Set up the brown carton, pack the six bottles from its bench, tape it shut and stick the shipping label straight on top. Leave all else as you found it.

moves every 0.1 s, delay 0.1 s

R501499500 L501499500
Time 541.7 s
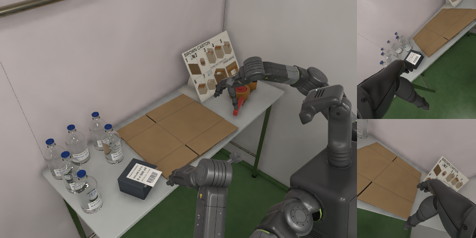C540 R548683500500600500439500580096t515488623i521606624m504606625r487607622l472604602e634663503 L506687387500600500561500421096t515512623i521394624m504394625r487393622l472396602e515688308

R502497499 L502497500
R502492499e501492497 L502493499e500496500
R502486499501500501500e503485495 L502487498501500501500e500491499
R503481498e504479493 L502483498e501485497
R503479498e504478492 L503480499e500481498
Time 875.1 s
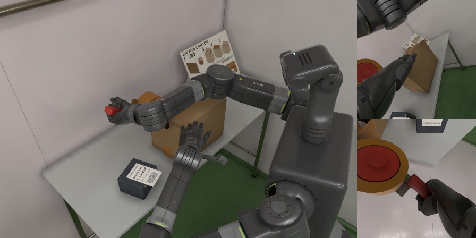C540 R445646451450479584454589494000t499548617i521536581m507537572r492531567l481531577e533637464 L513689433505592538488538408029t556396575i527357597m504347602r483359602l460377585e480673322

R502519500505500495500
R503518501
R506510504503500498500
R510502509500500500500
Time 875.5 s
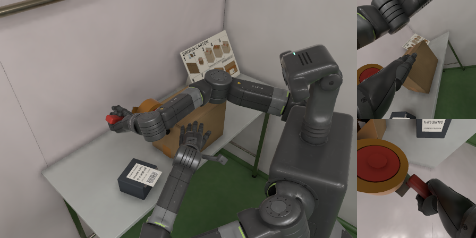C540 R446653450451478584454589496000t499548617i521536581m507537572r492531567l481531577e532640464 L513689433505592538488538408029t556396575i527357597m504347602r483359602l460377585e480673322

R512495513497500501500
R513491515496500502500
R514490515497500503500
R515489515497500503500
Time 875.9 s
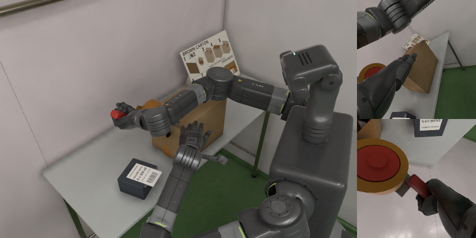C540 R450651454453482586446583488000t499548617i521536581m507537572r492531567l481531577e535641471 L513689433505592538488538408029t556396575i527357597m504347602r483359602l460377585e480673322

R514489516496500503500
R514489516496500503500
R514490516497500502500
R514490515497500502500
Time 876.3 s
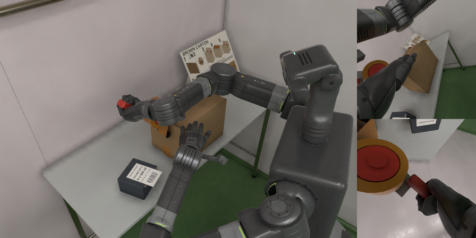C540 R455647459454487588438576479000t499548617i521536581m507537572r492531567l481531577e539641479 L513689433505592538488538408029t556396575i527357597m504347602r483359602l460377585e480673322

R514491516496500503500
R514491515497500502500
R510493512499500501500
R505495506500500499500
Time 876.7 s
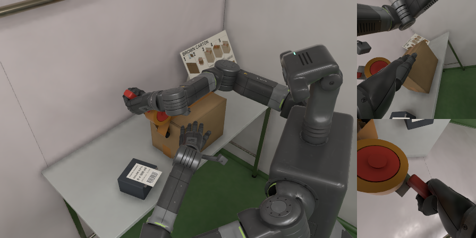C540 R458643463455490589432569473000t499548617i521536582m507537572r492531567l481531577e542641484 L513689433505592538488538408029t556396575i527357597m504347602r483359602l460377585e480673322

R496494496500500498500
R488490488500499499500
R485488483500499500500
R488491485
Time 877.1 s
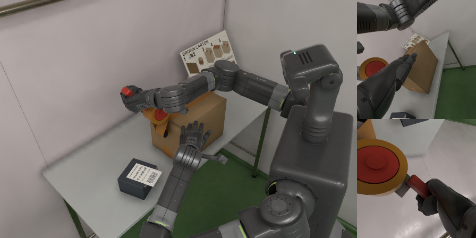C540 R455640460456492589431566472000t499548617i520536581m507537572r492531567l481531577e540640480 L513689433505593538487538408029t556396575i527357597m504347602r483359602l460377585e480673322

R494494491500500500500
hold
hold
hold
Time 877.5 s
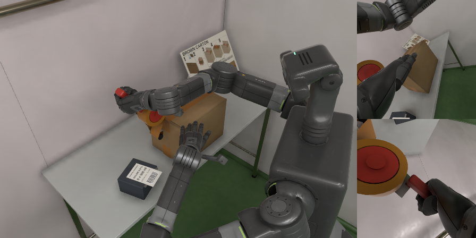C540 R453639458456492589430566472000t499548617i520536581m507537572r492531567l481531577e538639477 L513689433505593538488538408029t556396575i527357597m504347602r483359602l460377585e480673322

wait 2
R503498501
hold
R503498502
hold
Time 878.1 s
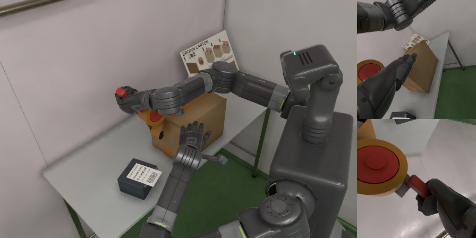C540 R453639458456491589430566472000t499548617i520536581m507537572r492531567l481531577e538640478 L513689433505592538488538408029t556396575i527357597m504347602r483359602l460377585e480673322

hold
R501491497
R500482495500500500500
R499468494500499502500e499481492
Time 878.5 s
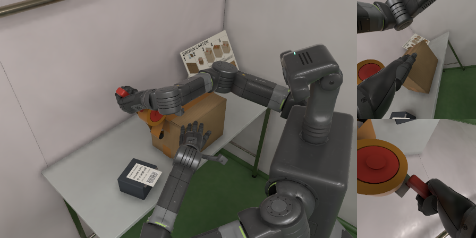C540 R453637457456491589430566472000t499548617i520536581m507537572r492531567l481531577e538638476 L513689433505593538488538408029t556396575i527357597m504347602r483359602l460377585e480673322

R500459495500499503500
R503452498
R505453501499500501500
R506462504
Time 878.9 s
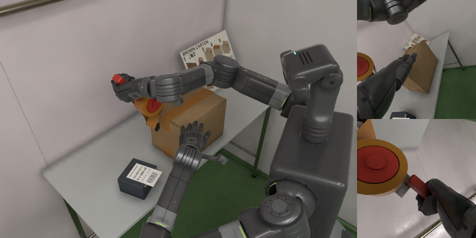C540 R452621456455490589428563471000t499548617i520536581m507537572r492531567l481531577e539628473 L513689433505593538488538408029t556396575i527357597m504347602r483359602l460377585e480673321

R505474504
R504487503
hold
hold
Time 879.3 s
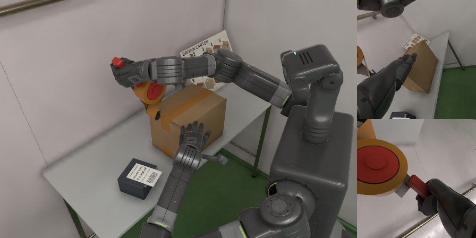C540 R454612457455490589427562470000t499548617i520536581m507537572r492531567l481531577e539625473 L513689433505593538488538408029t556396575i527357597m504347602r483359602l460377585e480673322

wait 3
R502498501
hold
R502498501
hold
hold
R502499501
hold
Re501496500 L501500500e502496498
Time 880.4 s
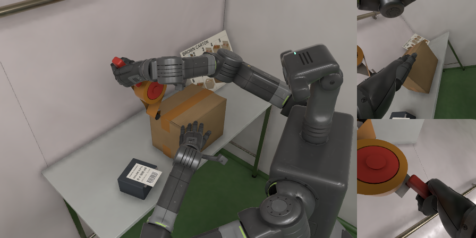C540 R454612457455490589427562471000t499548617i520536581m507537572r492531567l481531577e540625473 L513689433505593538488538408029t556396575i527357597m504347602r483359602l460377585e480673321

Re502493500 Le504493497
R502498500e503493500 L502499500500500500500e506492496
Re502494500 Le507492497
Re503492500 L501500501e507491496
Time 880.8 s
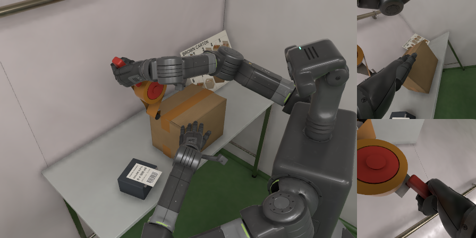C540 R454612457456490589427562471000t499548617i520536581m507537572r492531567l481531577e541623474 L513689433505593538488538408029t556396575i527357597m504347602r483359602l460377585e482670320

Re503491500 L501501501e508490496
R501500501e503490501 Le508488496
Re503489501 Le508487496
Re503489501 Le508487496
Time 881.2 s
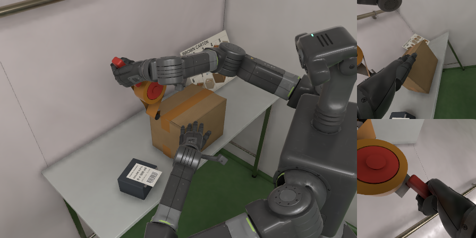C540 R454613457456490589427562471000t499548617i520536581m507537572r492531567l481531577e542619474 L513690433505593537488538408029t556396575i527357597m504347602r483359602l460377585e486665318

R502498500e503489500 Le508487497
Re503489500 Le508487497
Re503489500 Le508486498
Re503488501 Le507485498
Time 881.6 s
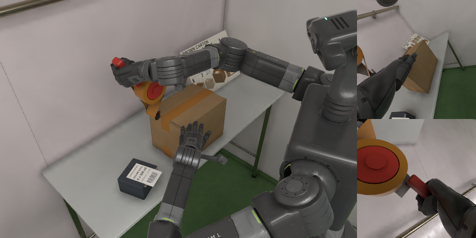C540 R454612457456490589427562471000t499548617i520536581m507537572r492531567l481531577e543614474 L513690433505593537488538408029t556396575i527357597m504347602r483359602l460377585e489659317

Re502488501 Le507486498
Re502488500 L501499500e507486499
R502498500e502489500 Le506486499
Re501490500 Le505488500
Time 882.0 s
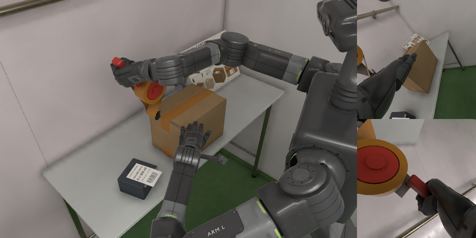C540 R454612457455490589427562471000t499548617i520536581m507537572r492531567l481531577e544609475 L513689433505593538487538408029t556396575i527357597m504347602r483359602l460377585e492653316

R502498500e501492500 L502499500e504491500
Re501493500 Le503492500
Re500494500 Le502493500
R502497501
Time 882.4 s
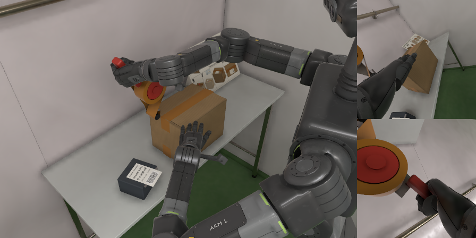C540 R454613457455490589427562471000t499548617i520536581m507537572r492531567l481531577e545607475 L513690433505593538488538408029t556396575i527357597m504347602r483359602l460377585e493650316

Re500497500 Le501497500
hold
R502497500
hold
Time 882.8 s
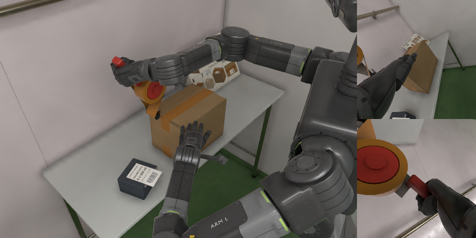C540 R454612457455490589427562471000t499548617i520536581m507537572r492531567l481531577e545606475 L513690433505593538488538408029t556396575i527357597m504347602r483359602l460377585e494649316

hold
R507499504496502500500 L499499497
R513503510491504502500 L495501493
R521508517483506505500 L491504487
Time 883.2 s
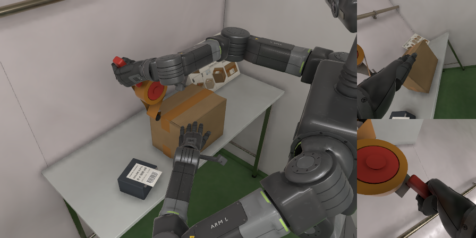C540 R456613459458494591425559469000t499548617i520536581m507537572r492531567l481531577e546607477 L512690431505592538488538408029t556396575i527357597m504347602r483359602l460377585e493648315

R528512523477509507500 L488506483
R532513527473511508500 L485508480
R534514528472513508500 L484508479
R534514528471514508500 L484508478
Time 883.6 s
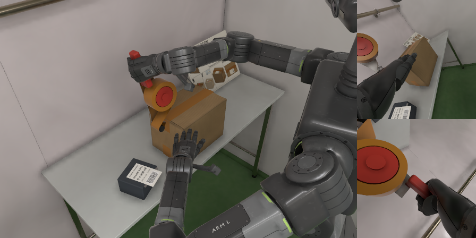C540 R468621469470524592414536463000t499548617i520536581m507537572r492531568l481531577e554616488 L505693423505592538488538408029t556396575i527357597m504347602r483359602l460377585e493642307

R534514527472514508500e526520524 L485508479
R534515527472516508500e528521523 L485509479
R533514526472517508500e528521520 L485508481
R532514525473517507500e527520517 L487508482500499501500
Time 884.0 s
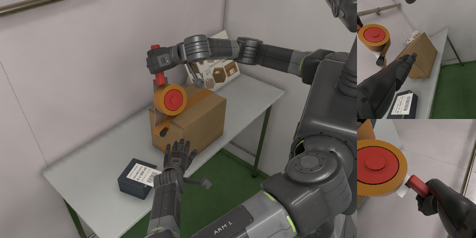C540 R482629480484556581404511473000t499548617i520535581m506537572r491531568l481531577e565625497 L499697415505592538488538408029t556396575i527357597m504347602r483359602l460377585e494637301

R532514525473518507500 L486507482501498501500
R532515525473519507500 L486508484502496502500
R531515524473520507500 L485508486503493503500
R530515524474520506500 L485507489504491504500
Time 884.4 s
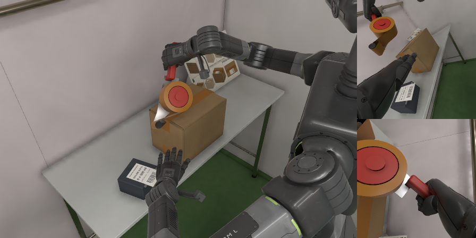C540 R496637489495582558400494499000t499548617i520535581m506537572r491532568l481531577e578634503 L492701408501591540492540409029t556396575i527357597m504347602r483359602l460377585e498639295

R529515523475521506500 L485506491505489505500e501494495
R529515523475522506500 L486507493506488505500e493484501
R529515523476522506500 L486506494507488505500e491483504
R528516523476523506500 L484507493506487506500
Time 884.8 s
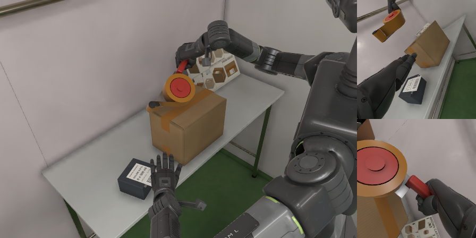C540 R508645498500596528406491532000t499548617i520535581m506537572r491532568l481531577e592641506 L485704405487587547504548412029t556396575i527357597m504347602r483359602l460377585e496634294

R527516522477524505500 L487506495506488506500
R527517521477525505500 L489506495506487505500
R526517521478525505500 L490506496506487505500
R525518522479526504500 L491505498506487506500
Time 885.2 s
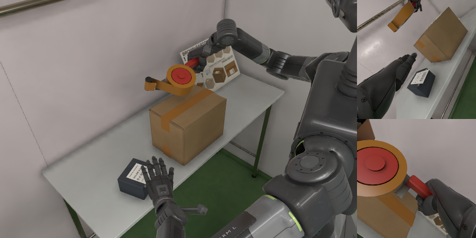C540 R519653506497600497423500564000t499548617i520535581m506537572r491532568l481531577e604647507 L479706404472581551516556419029t556396575i527357597m504347602r483359602l460377585e497637295

R525518522480527504500e531509499 L493505499507487506500
R524519521481526504500 L494504500507488506500
R524519521481527504500 L496504501507488506500
R523520521482528503500 L497504502507488506500
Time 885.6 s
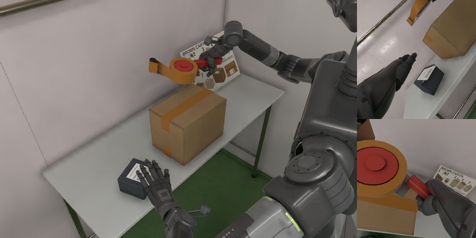C540 R528662514486595473453518586000t499548617i520535581m506537572r491532568l481531577e616651505 L475708404456573552525565429029t556396575i527357597m504347602r483359602l460377585e498643298

R523521521483528502500 L498504502507487506500
R523522520484529502500 L499503503507487506500
R522522520485529502500 L501503504507488506500
R521523520486529501500 L503503505507488506500
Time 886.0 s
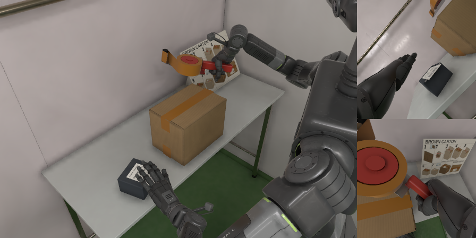C540 R537672523469586460490539592000t499548617i520535581m506537572r491532568l481531577e623655502 L474710405441564550531574441029t556396575i527357597m504347602r483359602l460377585e501652303

R521525520487529500500 L504503506507488506500
R522525519488530500500 L504503507507487506500e508524522
R522525519490530500500 L505503507507487505500
R521526519491531499500 L508503508507488505500
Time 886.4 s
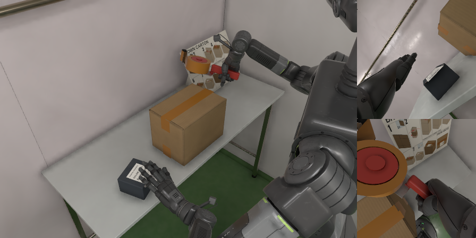C540 R544681530455580460524554581000t499548617i520535581m506537572r491532568l481531577e626659499 L475711408430555545534582453029t556396575i527357597m504347602r483359602l460377585e504660308

R521527519491531498500 L509503508507488506500
R521527518492531498500 L509502509507488506500
R521528518493531497500 L510502509508488506500
R521528518494531496500 L511502509508488506500
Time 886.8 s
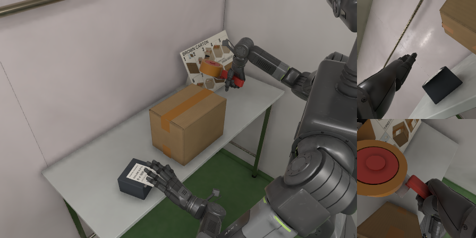C540 R554695540441577475561562549000t499548617i520536581m506537572r491532568l481531577e627665494 L479712412417543536534589470029t556396575i527357597m504347602r483359602l460377585e512673321

R521528518494531496500 L512503509507488506500
R521528517495531495500e497507494 L513502510507488506500
R521528517497531494500e496505495 L514502510507488506500
R521527516498530494500e494505496 L514502510507489506500
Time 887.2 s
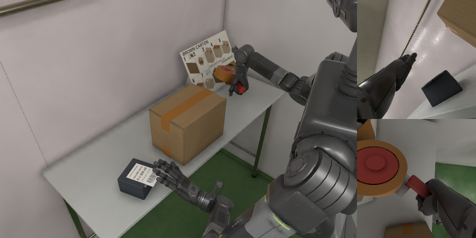C540 R563709549440580495579560510000t499548617i520536581m506537572r491532568l481531577e624668492 L484713416409532525529594485029t556396575i527357597m504347602r483359602l460377585e521681334

R519525514498528494500e492504496 L513502508506490506500e529514529
R515519510499522495500 L510501506505492504500e527512521
R510512506500514496500 L508501503504494503500e520508515
R505504503501507498500 Le509503508
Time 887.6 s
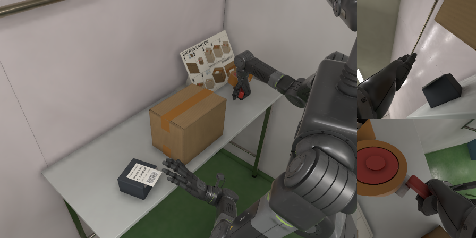C540 R569718555446584510582555482000t499548617i520536581m506537572r491532568l481531577e621669492 L488713419404525516524597496029t556396575i527357597m504347602r483359602l460377585e531685343

hold
hold
R500497499503500499500
L500499499
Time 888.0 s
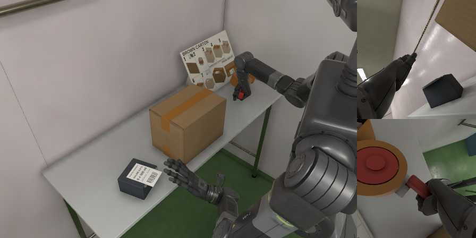C540 R569718555446584511581555480000t499548617i520536581m506537572r491532568l481531577e621669491 L488713419404524515524597496029t556396575i527357597m504347602r483359602l460377585e531686344

hold
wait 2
R500497498 L499499498
R499497498 L498499498
R499497498
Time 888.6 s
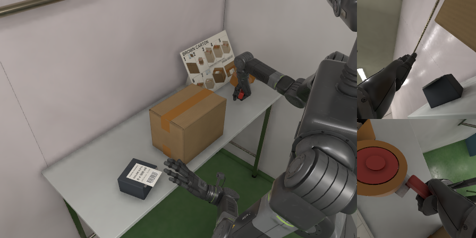C540 R569718555446584512581555480000t499548617i520536581m506537572r491532568l481531577e621669491 L488713419404524515524597496029t556396575i527357597m504347602r483359602l460377585e531686343

hold
hold
hold
Lt505503501i500503503m500500501
Lt521524515i499512513m501508509r500511508l500503503
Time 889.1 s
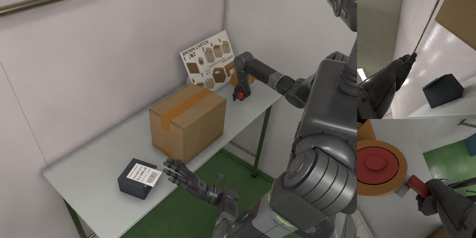C540 R569718555446584512581555480000t499548617i520536581m506537572r491532568l481531577e621669491 L488713419404524515524597496030t557397575i527357598m504347602r483359602l460377585e531685343

Lt519554533i498522519m501525518r503557518l503527517
Lt491579545i498529521m502534520r506593492l512567510
Lt447588534i499520513m501532513r506580458l517576477
Lt444563515i499515507m501522505r503539453l512549460
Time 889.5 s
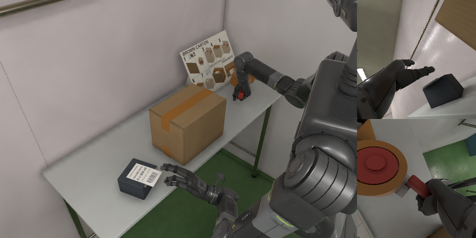C540 R569718555446584512581555480000t499548617i520536581m506537572r491532568l481531577e621669491 L488713419404524515524597496079t555478623i524386621m506382624r489452596l470447594e531685343

Lt466535500l508514470
Ll503501487
Lt493499500i500501500m500502500r500499494l501500494
R500499499501499497500 Lt494490501i500505500m500507501r500499495
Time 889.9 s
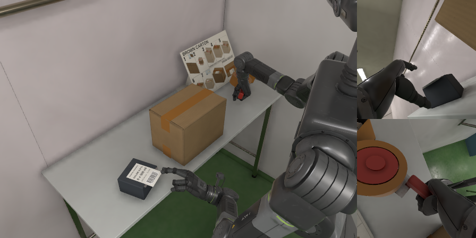C540 R569718555446584512581555480000t499548617i520536581m506537572r491532568l481531577e621669491 L488713419404524515524597496096t519511624i523399626m507393625r490460569l478461561e531685343

R502502499500499494500 Lt496485501i500509500m500512501
R504506499498498490500 Lt499488500m500512500
R505510498496497487500 Lt500490500i500504498m500511500
R505512498496497487500 Lt500489500i500506499m500512500
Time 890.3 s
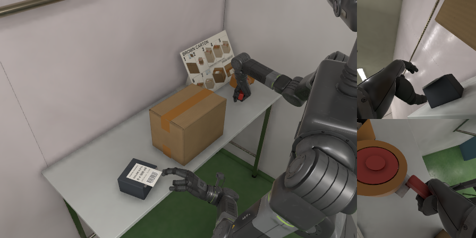C540 R571722554456590506588544481000t499548617i520536581m506537572r491532568l481531577e616667493 L488713419404524515524597496071t515494625i523409626m507408625r490460566l478461560e531685343

R504513498497498490500 Lt500487500i500510500m500512500
R503511499499499494500 Lt500489500i500511500m500512500
R501508499 Lt500491500i500511500m500512500
R500504499 Lt500491500i500511500m500512500
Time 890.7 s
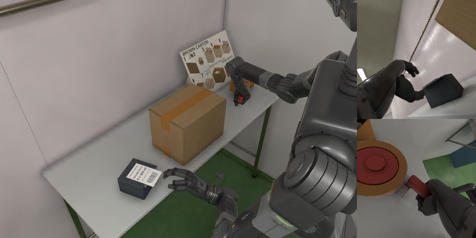C540 R572728554465594501592535481000t499548617i520536581m506537572r491532568l481531577e611665495 L488713419404524515524597496043t515480625i523421626m507424626r490460566l478461560e531685343

Lt500498500i500511500m500506500
R500497499 Lt500497500i500506500m500505500
Lt500498499i500501499m500502499
R501498499500500500500t504514495r500500496l502499497 Lt500500499i500502500m500501500
